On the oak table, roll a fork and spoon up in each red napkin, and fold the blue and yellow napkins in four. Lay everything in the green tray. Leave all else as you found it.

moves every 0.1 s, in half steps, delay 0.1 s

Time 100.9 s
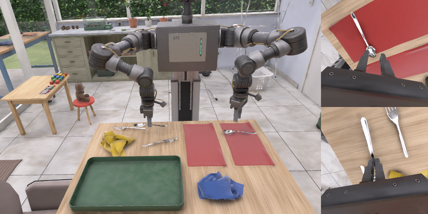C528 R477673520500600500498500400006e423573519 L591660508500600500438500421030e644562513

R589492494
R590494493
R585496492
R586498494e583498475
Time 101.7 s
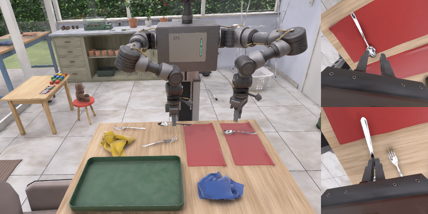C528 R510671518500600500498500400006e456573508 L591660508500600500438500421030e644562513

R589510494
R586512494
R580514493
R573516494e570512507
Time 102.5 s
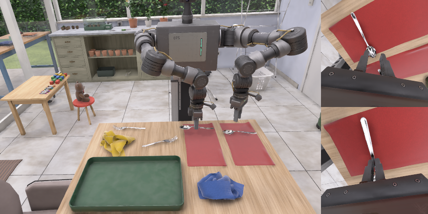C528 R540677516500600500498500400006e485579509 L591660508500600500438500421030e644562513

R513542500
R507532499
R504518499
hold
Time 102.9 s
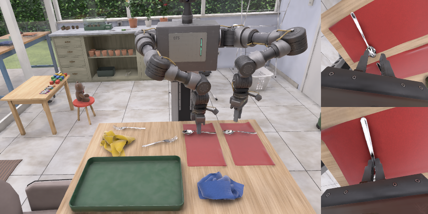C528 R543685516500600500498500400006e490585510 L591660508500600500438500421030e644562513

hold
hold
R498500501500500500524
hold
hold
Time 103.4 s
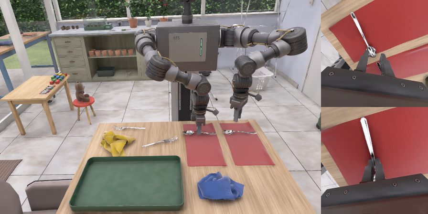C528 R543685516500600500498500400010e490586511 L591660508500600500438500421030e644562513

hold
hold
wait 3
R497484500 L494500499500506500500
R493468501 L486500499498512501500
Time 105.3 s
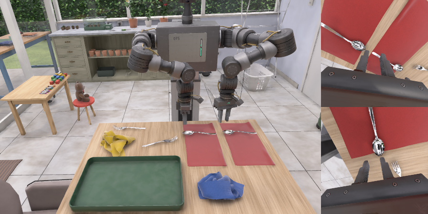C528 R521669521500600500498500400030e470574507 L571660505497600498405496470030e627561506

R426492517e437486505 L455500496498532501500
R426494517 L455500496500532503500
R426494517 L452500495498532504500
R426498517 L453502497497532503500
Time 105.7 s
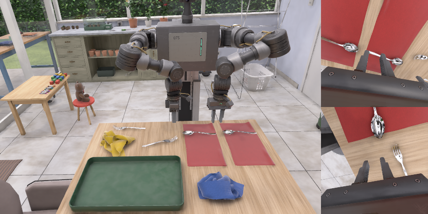C528 R507668524500600500498500400030e457572508 L562660503495600498400495492030e619561503

R425496516 L452498495498534501500
R425498516 L452498495498534501500
R427498516 L446500495497532503500
R430498516 L445502496496532501500
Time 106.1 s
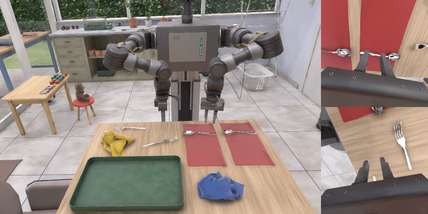C528 R492667527500600500498500400030e442571511 L552660502493600498401494515030e612562502

R432500515 L441502494496532501500
R431502513e430496532 L437502495496532501500
R426504514e428496539 L431504495496532501500e435500500
R423504514500502500497 L429506496496534501500e432498502
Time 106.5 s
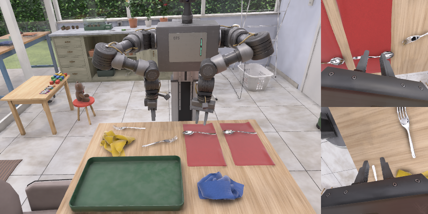C528 R478668530500600500498500400030e428571516 L541661501492600497407494536030e601562501

R422506515 L427506496496534501500
R420510517 L425508497496532501500
R421512514 L424508496496532501500
R423514514 L427510496496532501497
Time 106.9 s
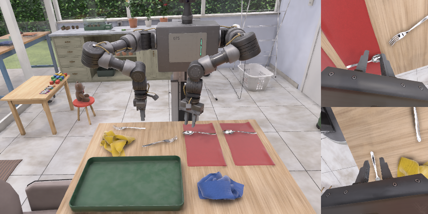C528 R463669532500600500498500400027e411572526 L526662500491600496418495556030e587563501

R428518513 L427512496496534501500
R436518511 L428514497496532501500
R447520508 L431514498497532503500
R457522507e466508541 L433514498497532503500
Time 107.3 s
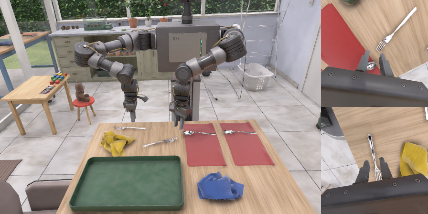C528 R449672534500600500498500400027e397574539 L511664499490599496432496574027e574565504

R468526506500502500500 L438516497496534501500
R478530502 L443518498496532501500
R486540501 L449518498496532501500
R492546499 L453520500496532501500
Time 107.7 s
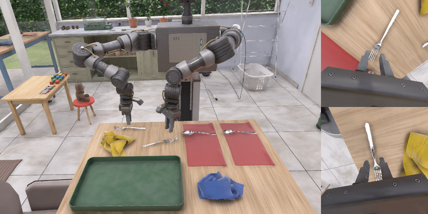C528 R443678535500600500497500400027e392577546 L499668499488599496451498587027e562567507

R497540500 L460522499496532501500e466528515
R500530500 L466524500497530503500e476536509
R500518500 L476534499497522503500e485546507
L483544501498512501500e486554509
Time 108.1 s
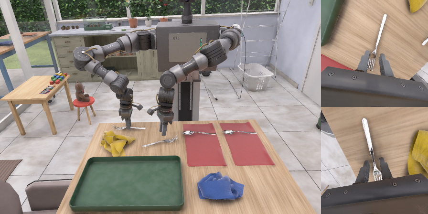C528 R442685535500600500497500400027e392582546 L492672498487599496470500596027e555572511

L488554502e485560510
L490554500e487556513
L493548501e489548512
L497534500e496536508
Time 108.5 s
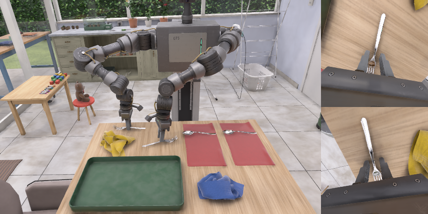C528 R442686535500600500497500400027e392583546 L489682498487599497473500596027e552583513

L500520500
hold
hold
hold
R498500501500500500495 L500498500500500500495
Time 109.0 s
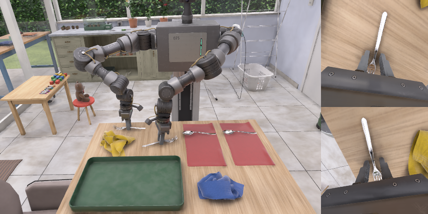C528 R442686535500600500497500400027e392583546 L489686499486599496473500596027e551588514

hold
hold
R500498500500500500495
L501500502500500500495
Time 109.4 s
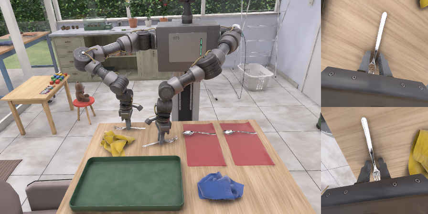C528 R442686535500600500497500400017e392583546 L489686499486599496473500596022e551588514

R502500499500500500495
L500500500500500500495
R500500500500500500497
L500500500500500500497
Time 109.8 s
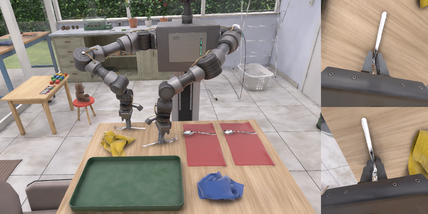C528 R442686535500600500497500400008e392583546 L489686499486599496473500596012e551588514

R500500500500500500497
L500500500500500500497
hold
hold
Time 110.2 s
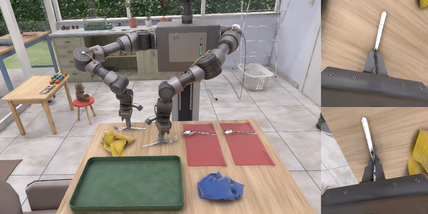C528 R442686535500600500497500400006e392583546 L489686499486599496473500596007e551588514

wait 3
R501490502 L507484502
R501480502 L514468501
R503468500 L523452499
R504460499 L528448503500498500500
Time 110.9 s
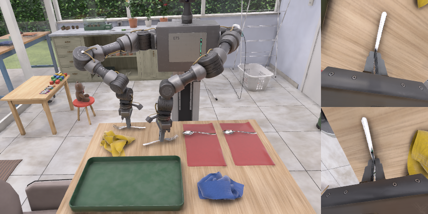C528 R442683535501600500497500400006e391582546 L491682499487599496473500596006e553586512

R507458499 L535454502500492500500
R509462498 L539468504500484500500
R512472498 L541482502500476500500
R513482497 L543486501500470500500
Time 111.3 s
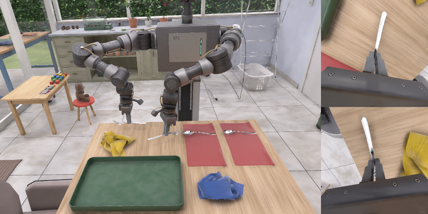C528 R444676535501600500497500400006e391577546 L498674499487599495466500594006e561579508

R516488497 L545488501500466500500
R520490496 L548488502500466500500
R526490494 L547490503502466499500
R532492494e530490465 L548490502502466499500
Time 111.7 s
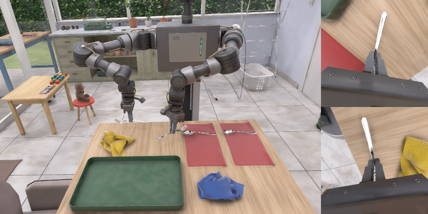C528 R447673535500600500497500400006e393575543 L506672500488599492446500584006e570579505

R535492492 L548492502500466500500
R538492492 L552492501500466500500
R539492491 L551492502500466500500
R542494491 L550492500500466500500
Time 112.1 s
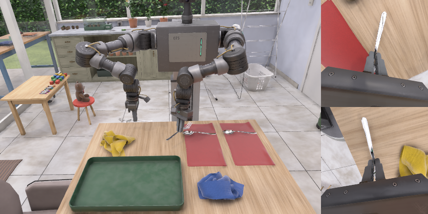C528 R455671533500600500497500400006e401574534 L518670500490599489426500567006e580579502

R545494491 L550494500500466500500
R548496492 L552494501502466499500e536484493
R549496490 L551494502502466499500e529470494
R548496489 L551494502500466500500e527474495
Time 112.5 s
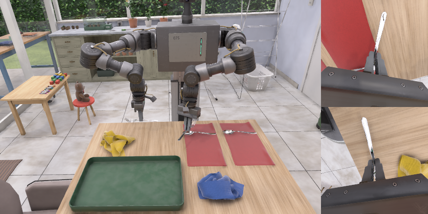C528 R463671532500600500497500400006e408573528 L526669500493599488414500551006e586578501

R548496489 L552498504500466500500
R548494489 L552496501500466500500
R551496489 L551496502502466499500e532488497
R549498490 L549498503502466499500
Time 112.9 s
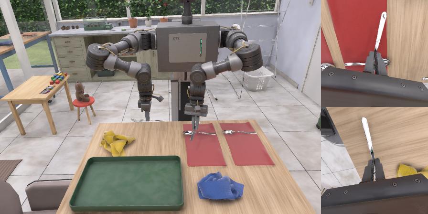C528 R473670529500600500497500400006e418573521 L536668501495599486404500529006e593575500

R546498490 L547498503500466500500e523478499
R542500491 L547498503500466500500
R542498491 L547496503500468500500
R542500491 L548498505502466499500
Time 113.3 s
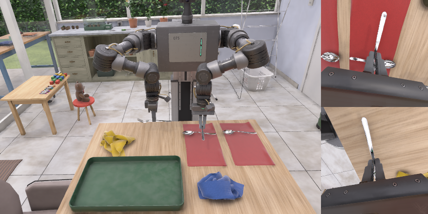C528 R482670528500600500497500400006e428573516 L546667502499599486400500506006e598571500

R542500491 L545500504500466500500
R542500491e549496480 L542500504500466500500e521486501
R542500491 L542500504499466498500e517478502
R544500490 L541498505500466497500e514478501
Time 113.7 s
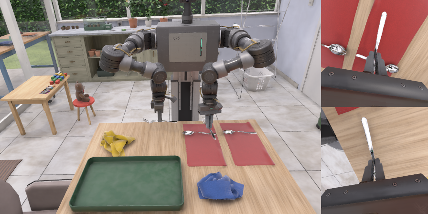C528 R490670526500600500497500400006e437574512 L555667503502599486401500483006e604571500

R545500491 L542500507502466499500e525494502
R545498491 L542500507500466500500e528496503
R545502491 L543502508500466500500e531498503
R545500489 L542500507500466500500
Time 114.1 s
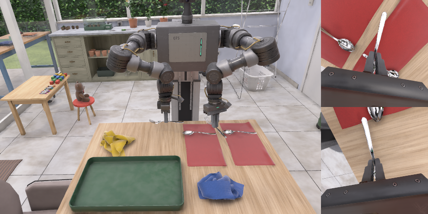C528 R500670524500600500497500400006e448573509 L564667504506599487409500458006e610568501

R545500491 L540502508500466500500
R545500491 L542502510500466500500
R545500491 L540502511500468500500
R544502490 L542502510502466499500
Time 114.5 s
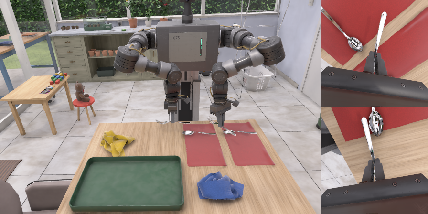C528 R508670523500600500497500400006e454574508 L571668506508599489420500440006e615569502

R544502490 L539504509502466499500
R544502490 L537504511500466500500
R545500491 L537504511500466500500
R543500493 L537504511500466500500
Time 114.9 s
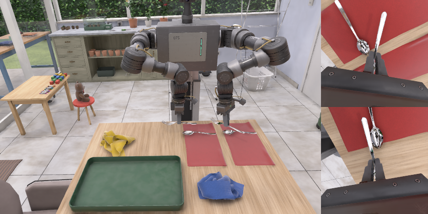C528 R517670521500600500497500400006e463575507 L579669508511599491436500423006e621569503

R542502491 L537504511500466500500
R539504491 L536506512500468500500
R538502492 L536506512500466500500
R538502492 L533506512500466500500e529500510
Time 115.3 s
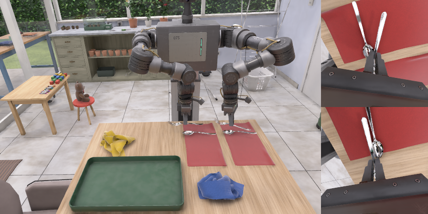C528 R525671519500600500497500400006e471576507 L586670510512599494455500411006e628571505

R538502492e538496502 L533506512500466500500e523500509
R538504492 L530508511502466499500
R533502493 L530508511502466499500
R532504494 L530512511500468500500
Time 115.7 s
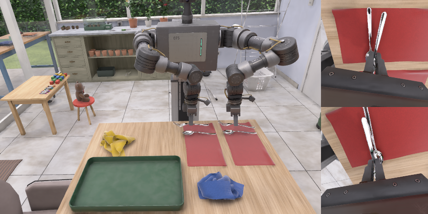C528 R532672518500600500497500400006e478576508 L592671512514599497478500403006e633571507

R530504493 L526518510500472500500
R529504494 L520526509500478500500
R525508495 L514530507500486500500
R522512495 L509528505500490500500
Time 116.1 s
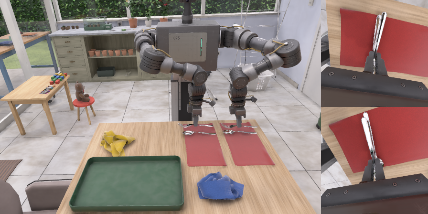C528 R539672517500600500497500400006e484577508 L597675514514599500495501400006e638574509

R519520495500498500500 L504518502
R516524497
R510522500
R506516501
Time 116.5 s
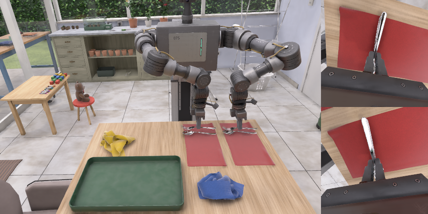C528 R542677516500600500498500400006e488580509 L598678515514599500498501400006e639578510

R503508500
hold
R500500500
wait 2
R500504500 L498504501
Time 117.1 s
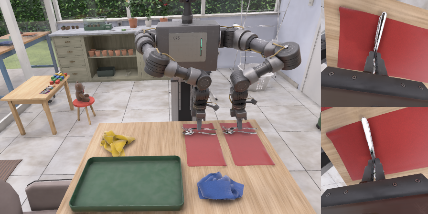C528 R543678516500600500498500400006e489581510 L598678515514599500498501400006e639578510

R500510500 L498508501
R500518500 L498516501
R499522498 L499520498
R499518498 L500518500
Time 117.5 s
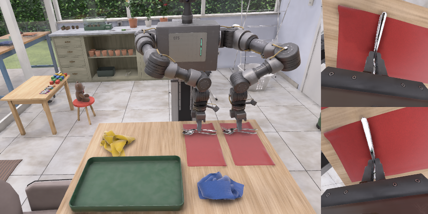C528 R543681516500600500498500400006e489583510 L598681515514599500498501400006e639579510

R498512501500498500500 L498512501
hold
hold
R500500500
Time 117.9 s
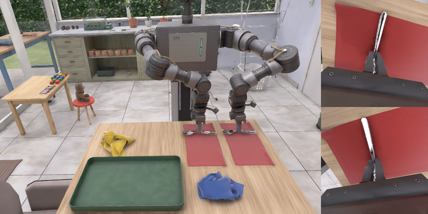C528 R543683516500600500499500400006e489585510 L598683515514599500498501400006e638581510

hold
hold
R500500500500500500522 L500500500500500500522
hold
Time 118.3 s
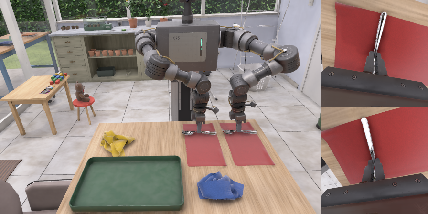C528 R543683516500600500499500400006e489585510 L598683515514599500498501400006e638581510

hold
hold
hold
hold
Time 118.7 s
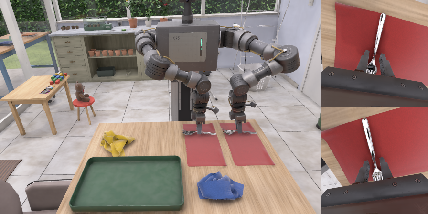C528 R543683516500600500499500400028e490585510 L598683515514599500498501400028e638581510

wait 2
R500490503 L500488503
R499478506 L502476506
R500468510 L502468512
R500468513 L501470517498500501503
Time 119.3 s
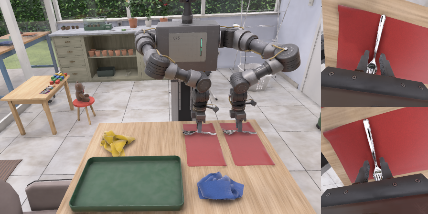C528 R543680517500600500499500400028e489583510 L598679516514599500498500400028e639579510

R501476517 L500480526498500504500e511484504
R501488523498502501503 L501492533498500507505
R500496528e510496502 L502500543499502511500
R501498533497502500505e513496503 L500502550497502513504
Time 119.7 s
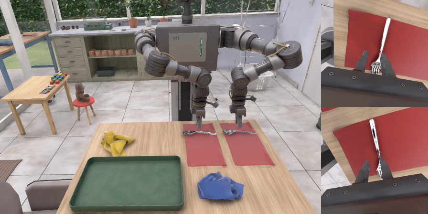C528 R543676520500600500498500400028e489581510 L598677521511599499498499400033e641577511

R502498537 L499502552497502513500
R503500541 L499504552497502513500
R501498546498500501500 L501506546
R501500548498500501504 L502514540499500506500
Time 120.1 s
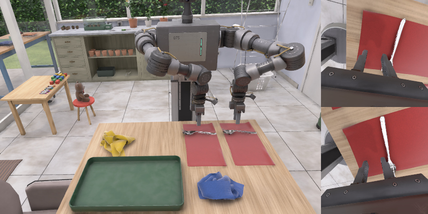C528 R543676528500600498497498400033e491581510 L598677531502600497497497400037e647580514

R501500548 L502526537
R500500541499502498500 L503536532500500503500
R501500533 L499538521
R500500526 L502534512
